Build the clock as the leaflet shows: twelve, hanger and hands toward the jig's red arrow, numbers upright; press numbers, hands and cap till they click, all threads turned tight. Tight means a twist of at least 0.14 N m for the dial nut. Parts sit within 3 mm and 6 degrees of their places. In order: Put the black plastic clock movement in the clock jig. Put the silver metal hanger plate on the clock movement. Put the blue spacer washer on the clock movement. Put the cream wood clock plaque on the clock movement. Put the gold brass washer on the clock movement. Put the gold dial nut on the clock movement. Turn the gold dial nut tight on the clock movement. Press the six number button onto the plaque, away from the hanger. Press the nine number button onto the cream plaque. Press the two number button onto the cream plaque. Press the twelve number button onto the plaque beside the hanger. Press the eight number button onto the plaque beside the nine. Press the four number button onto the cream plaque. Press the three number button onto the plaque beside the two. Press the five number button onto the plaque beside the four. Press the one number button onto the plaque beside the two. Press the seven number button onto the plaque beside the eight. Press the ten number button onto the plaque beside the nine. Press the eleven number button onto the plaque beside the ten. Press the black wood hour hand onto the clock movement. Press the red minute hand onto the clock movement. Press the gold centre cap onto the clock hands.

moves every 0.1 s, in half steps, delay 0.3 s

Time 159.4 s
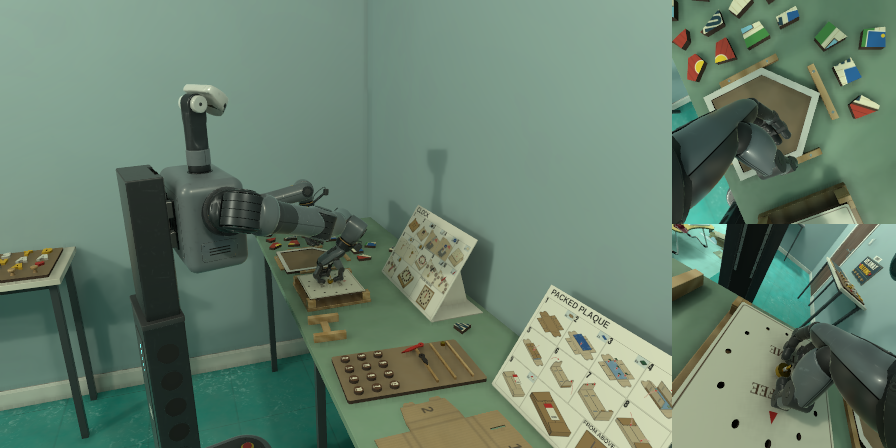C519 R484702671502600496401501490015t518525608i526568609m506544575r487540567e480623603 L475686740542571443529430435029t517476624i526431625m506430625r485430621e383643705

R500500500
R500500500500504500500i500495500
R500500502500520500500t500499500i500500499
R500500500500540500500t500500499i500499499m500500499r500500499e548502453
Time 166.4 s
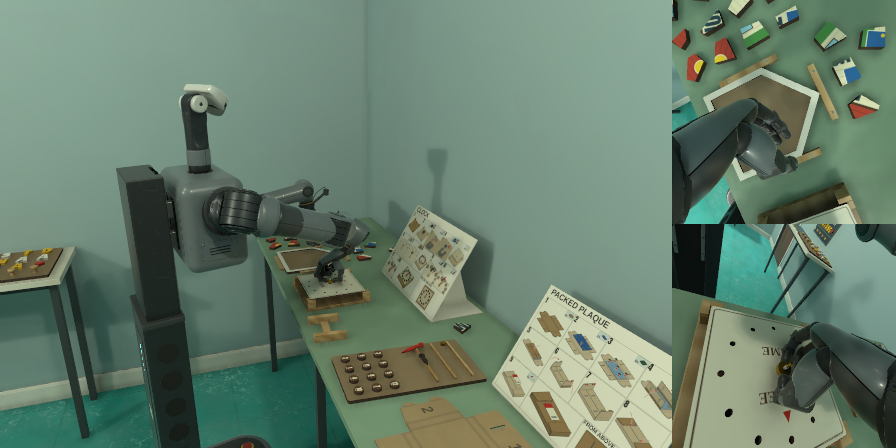C519 R485703672500600494411503545007t517529607i525562607m506544572r487540564e495624582 L475687740542570443529430435029t517476624i526431625m506430625r485430621e383643705

R500500500502572502500m500500497r500500497e516494453
R498500498502568502500m500500497e503526447
R497498496502570500500m500500497r500501498
R497500496502572500500
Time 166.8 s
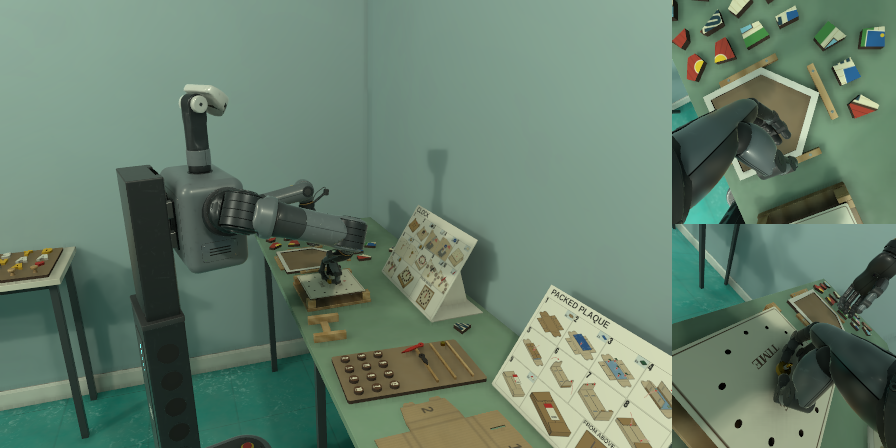C519 R486703671497600495457503590006t516530607i525561608m506544568r487540560e502620569 L475686740542570443528430435029t517476624i526431625m506430625r485430621e383643705

R500500498502584500500
R500500498502598498500m500501498r500501499
R499500496502606498500
R499500496502608498500e437574527
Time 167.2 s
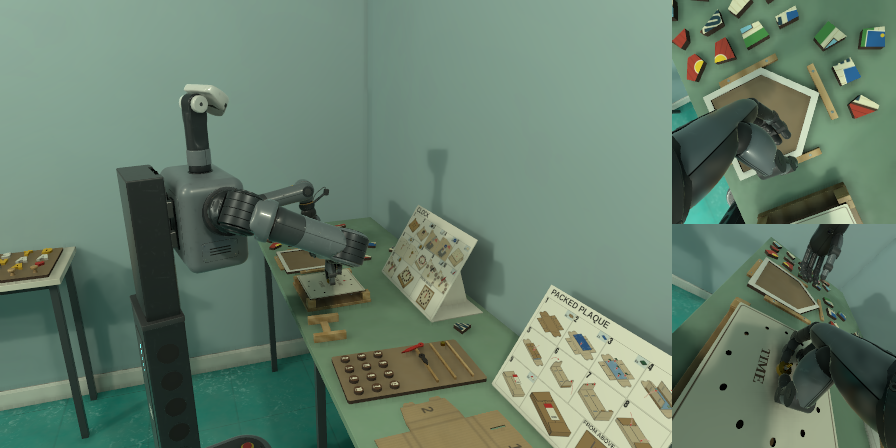C519 R486703670494600498509503600006t516530607i525561608m506544565r487541558e498633560 L475686740542571443529430435029t517476624i526431625m506430625r485430621e383643705

R500500498502606498500
R498500498500604498500e434544564
R497500496500602498500e442526575
R497500496498596498500
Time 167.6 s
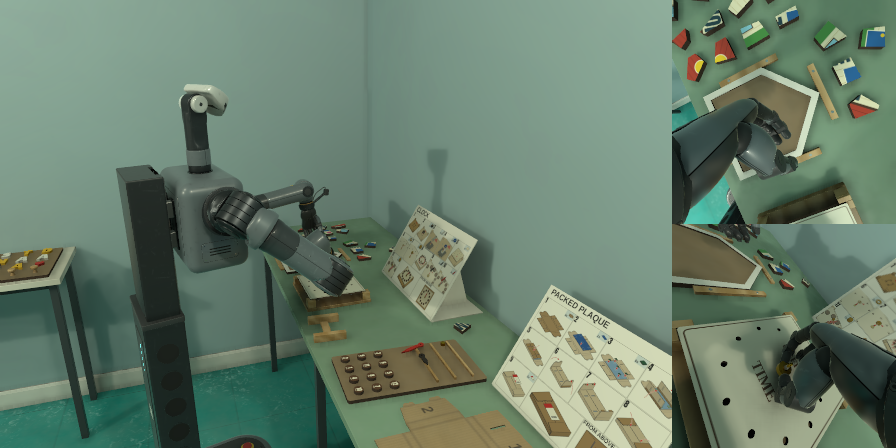C519 R486703670495600503576502565006t516530607i525561608m506545563r487542557e484650564 L475686740542571443529430435029t517476624i526431625m506430625r485430621e383643705

R498500498498582498500
R496500499498562498500e455502555
R498500498498536498500
Rt503504499r500501500
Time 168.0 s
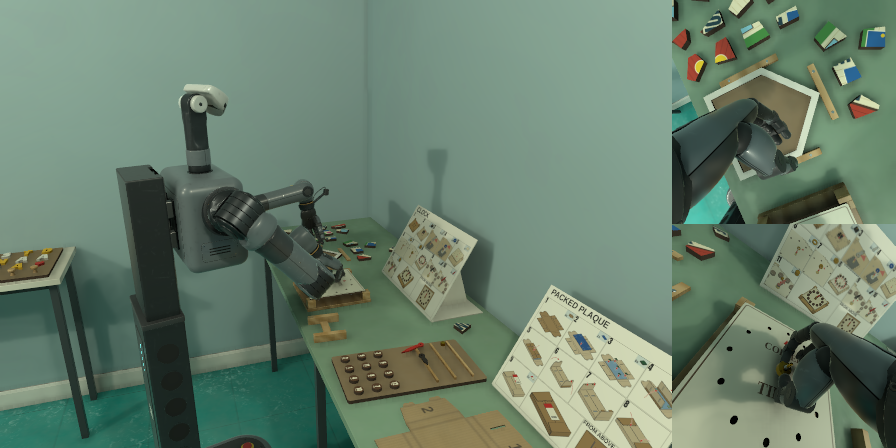C519 R485703670498600506600502498006t516530607i525561608m506545563r487542557e472655578 L475686740542571443529430435029t517476624i526431625m506430625r485430621e383643705

Rt503502500i500497499m500500501
Ri500498499m500500502r500500501
Rt501502500
Rt500501500i500499500m500500499
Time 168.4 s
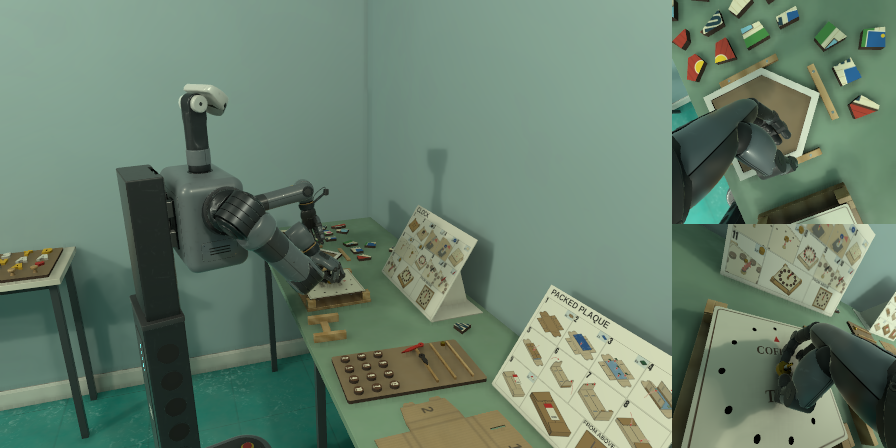C519 R485703669500600505597501476006t517530607i525561608m506545563r486543557e469654582 L475686740542571443529430435029t517476624i526431625m506430625r485430621e383643705

R500500500500496500500t499500500i500500499r500500499
R502500500500480500500t499499500i500501500
R502500500500460500500t500498500i500502500
R502498502500434500500t500497500i500502500
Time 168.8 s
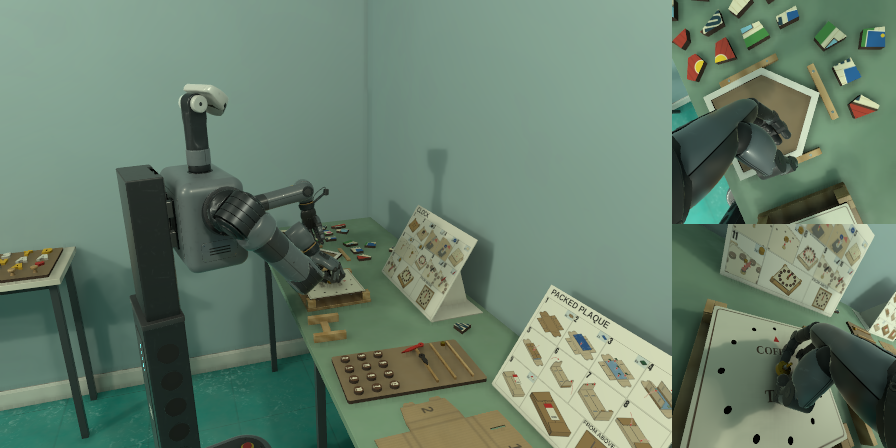C519 R485703669500600505597501476008t517529608i525562608m506545564r487542558e469654582 L475686740542570443529430435029t517476624i526431625m506430625r485430621e383643705

R503498504500412500500t500496499i500504500e567480432
R502498502500400500500m500500502r500500502
R502498502500396500500t500499500i500503501m500500506r500499505e569458430
R501498504502394500500m500500507r500498506
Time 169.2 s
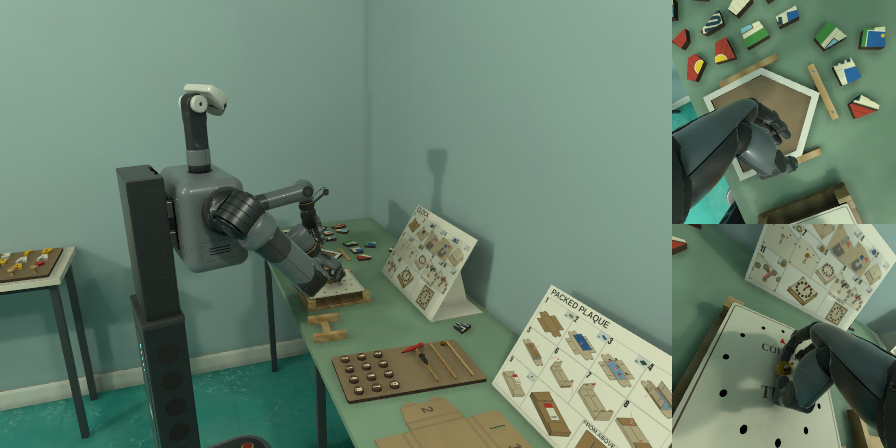C519 R485703670498600504599501514011t517526608i526564608m506545563r486542557e479652572 L475686740542570443528430435029t517476624i526431625m506430625r485430621e383643705

R501498504502394502500t501500501m500500506r500498507e561436457
R501498504500394502500t501500500i500501500m500500505r500499505
R499496506500396502500m500499505
R499496506500410502500r500500502
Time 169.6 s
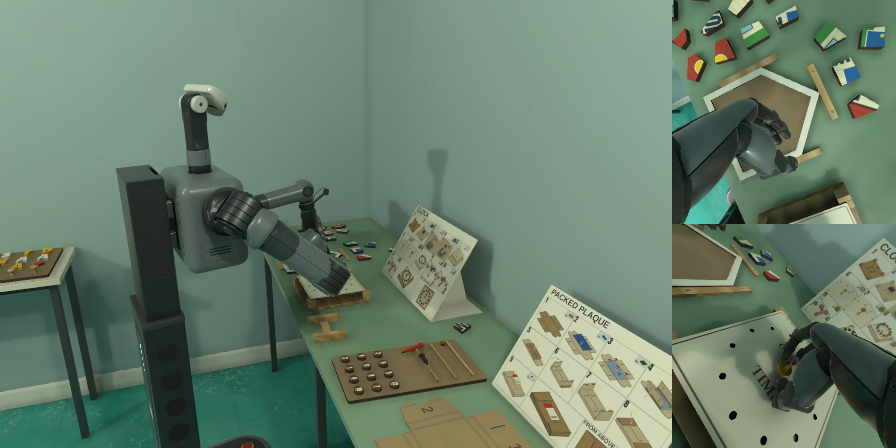C519 R485703670496600501560501580015t516525607i526567609m506545569r487541562e492642560 L475686740542570443528430435029t517476624i526431625m506430625r485430621e383643705

R501496504500426502500
R500498502500432500500
R503498504500434500500
R501498504500436500500
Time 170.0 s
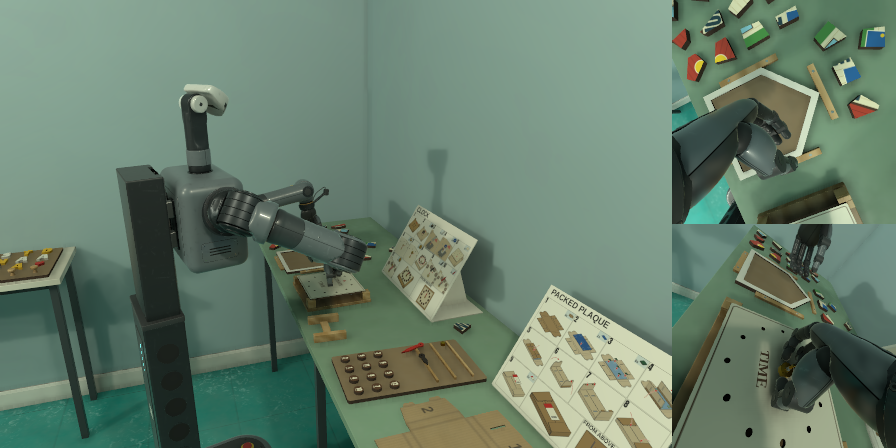C519 R485703671496600498493502600015t517524607i526568609m506544574r487540566e501623564 L475686740542571443529430435029t517476624i526431625m506430625r485430621e383643705

R496496503500434502500e480530533
R496498501498422500500
R496500499498406500500
R494500501498400500500
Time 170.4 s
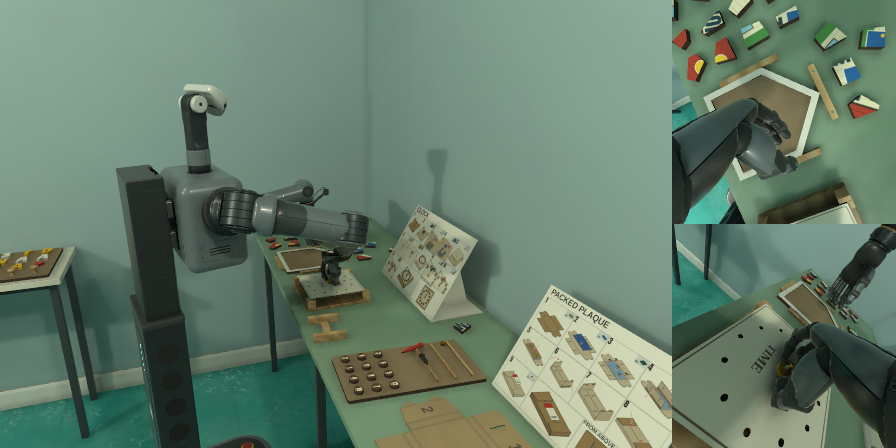C519 R486703671498600496447502585015t517524607i526568609m506544575r487540567e501620573 L475686740542571443529430435029t517476624i526431625m506430625r485430621e383643705

R492500503496404501500
R494498501496416501500
R494498497498430500500
R497500496498456498500e445486558
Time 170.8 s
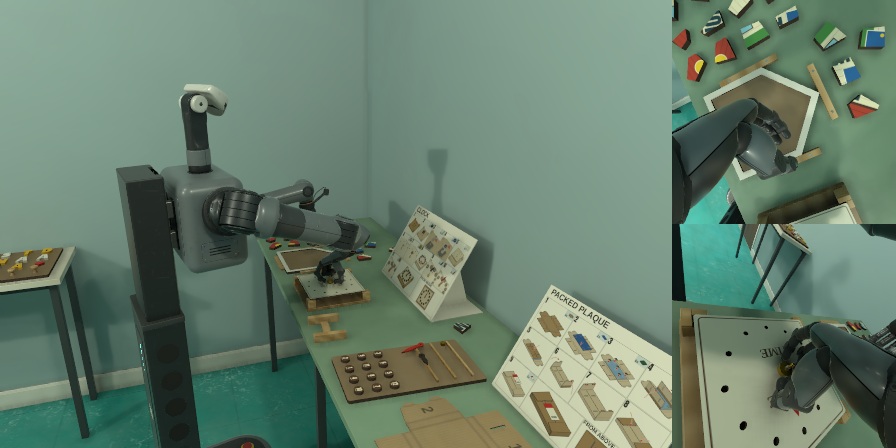C519 R485703671500600496405502532015t517524607i526568609m506544575r487540567e490624591 L475686740542571443529430435029t517476624i526431625m506430625r485430621e383643705

R500500498
hold
hold
R500500500500500500500t500501500i500499500
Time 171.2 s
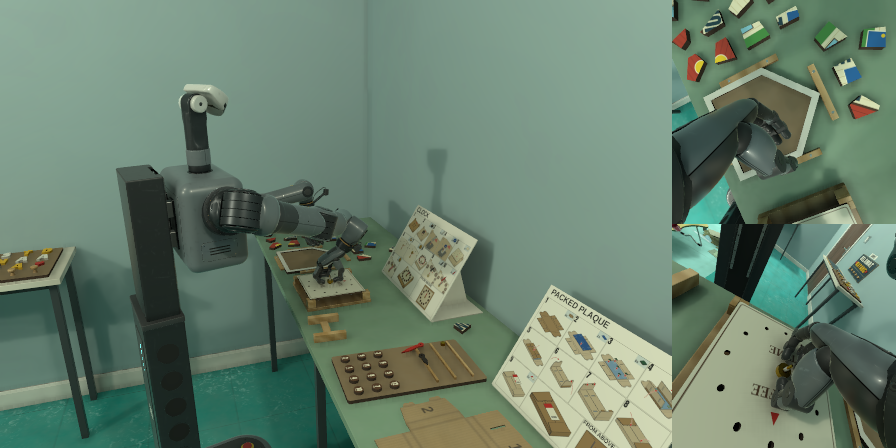C519 R484703671502600496401501490015t517524607i526568609m506544575r487540567e479622604 L475687740542570443529430435029t517476624i526431625m506430625r485430621e383644705

R500498500t500505500i500495500
hold
R500500500500504500500i500495500
R500500500500518500500t500499500i500500499
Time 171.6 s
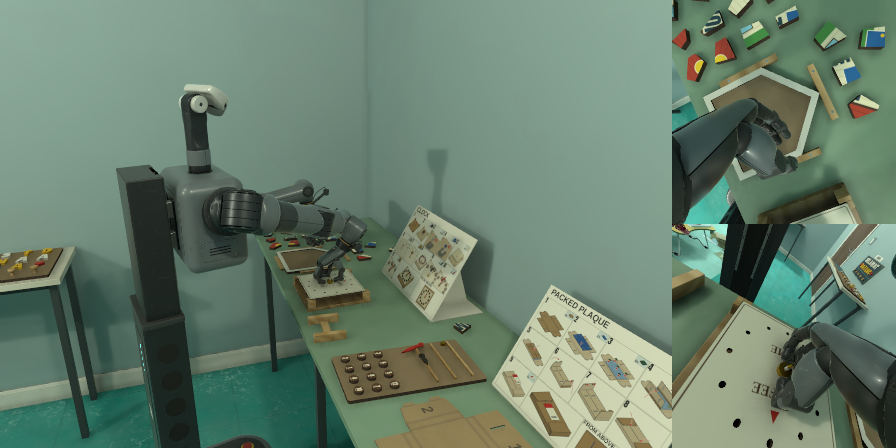C519 R484703671502600495401501490013t517526607i526567609m506544575r487540567e479622604 L475686740542570443529430435029t517476624i526431625m506430625r485430621e383643705

R500500500500534500500t500501499i500499499m500500499r500500499
R502500500500556500500t501503498i500497498m500500497r500500497e559504433
R504500499502576500500t501505498i500496498
R504500499502586502500t501506498i500495498m500500497r500500497e566494406
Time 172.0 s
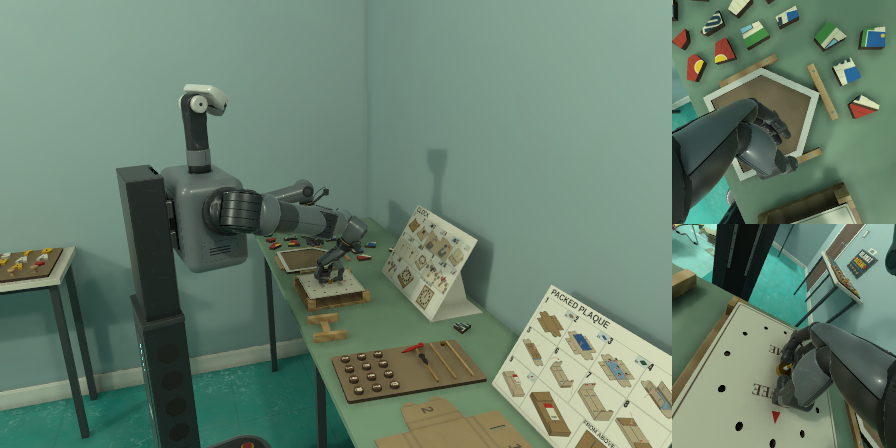C519 R484703671502600495400502503010t517527608i525563608m506544574r487540567e484622599 L475687740542570443528430435029t517476624i526431625m506430625r485430621e383643705

R504498499502590502500m500500497r500500497
R502498500502588502500t501505499i500496499m500500497r500500497
R500498500502582502500i500495499m500500497r500500497e534470443
R500498500502568502500m500500497r500500497
